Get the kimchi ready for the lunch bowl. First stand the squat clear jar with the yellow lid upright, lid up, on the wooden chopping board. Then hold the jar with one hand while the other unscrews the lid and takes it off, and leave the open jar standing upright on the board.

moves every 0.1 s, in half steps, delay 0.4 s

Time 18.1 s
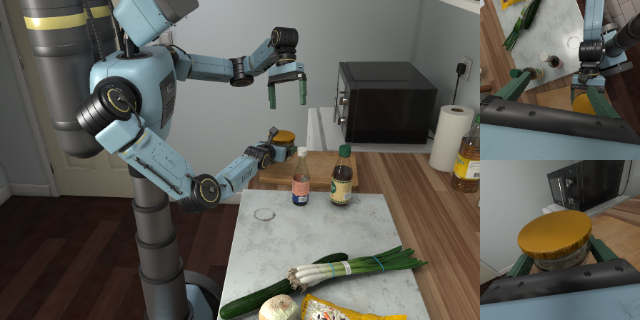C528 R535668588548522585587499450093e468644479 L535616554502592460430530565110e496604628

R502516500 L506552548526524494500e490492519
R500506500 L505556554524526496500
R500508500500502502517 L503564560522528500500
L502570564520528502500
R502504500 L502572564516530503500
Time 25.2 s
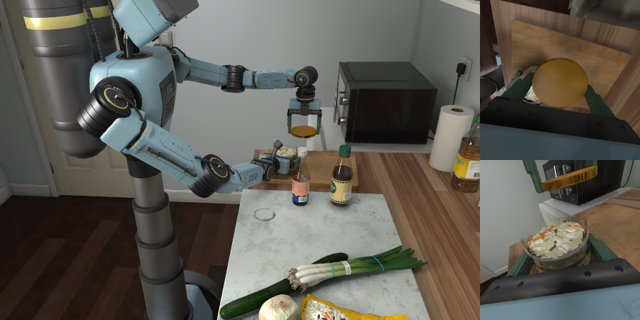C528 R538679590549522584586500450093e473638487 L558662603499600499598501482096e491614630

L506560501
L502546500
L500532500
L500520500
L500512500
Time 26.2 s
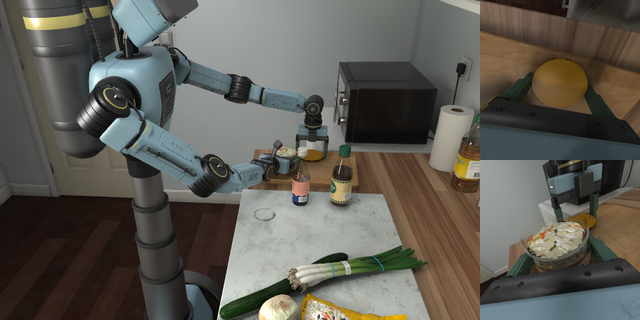C528 R538679590549522584586499450093e473638487 L565688607500600500598501482096e493620621

hold
R491498491 L492502501
R481492472 L490484501500498500500
R472484454496498502500 L488460501500498496500
R465474445490498505500 L486446497501500490500
R462464437483500510500e452542434 L478444498503500484500
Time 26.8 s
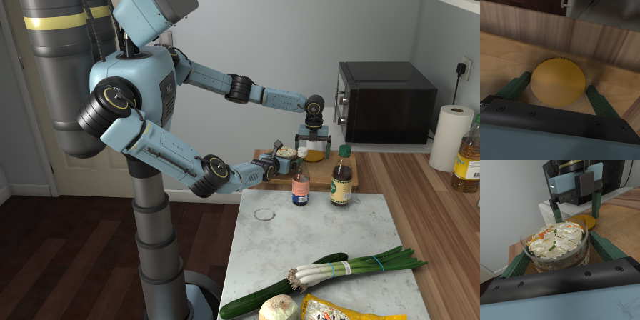C528 R538679590549522584586499450110e472639485 L566688607500600500598500481109e493620621

R460458431477500512500 L472444499502500478500
R464454435477500512500 L468446497502500478500
R469458449483500512500 L467456493502500482500
R479468468491500507500 L477470494501500488500
R491486489496500502500
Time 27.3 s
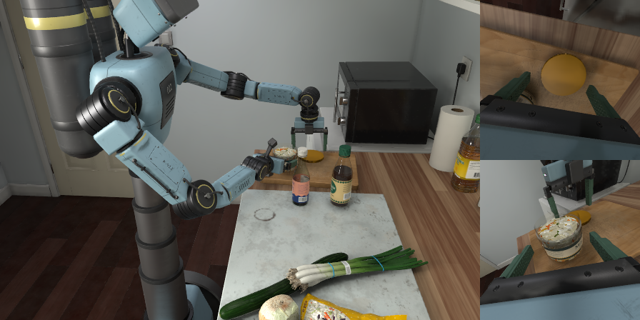C528 R530673576547533582587499450110e461650467 L561677607509600501598491482110e485618634

R498498500
hold
L500500500
hold
hold
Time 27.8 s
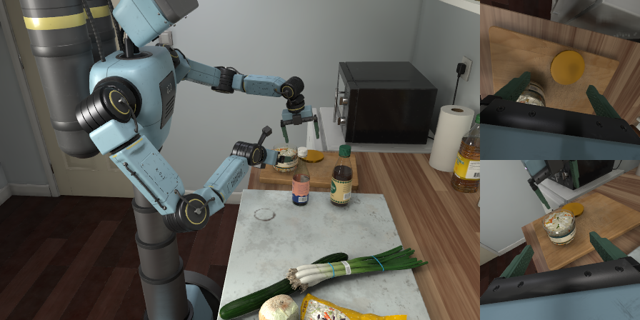C528 R524665566545545577587499450110e459650461 L555669606521598503596480482110e479617642

hold
hold
hold
hold
hold
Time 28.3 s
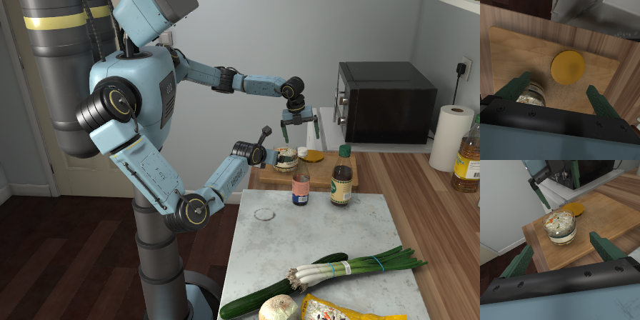C528 R524665566545545577587499450110e460650461 L555669606521598502596480482110e479617642

hold
hold
hold
hold
hold
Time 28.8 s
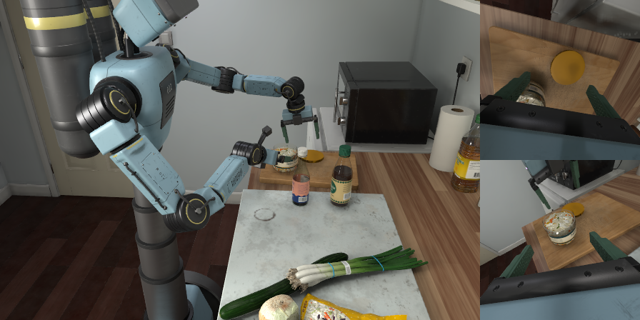C528 R524665566545545577587499450110e460650461 L555669606521598503596480482110e479617642

done
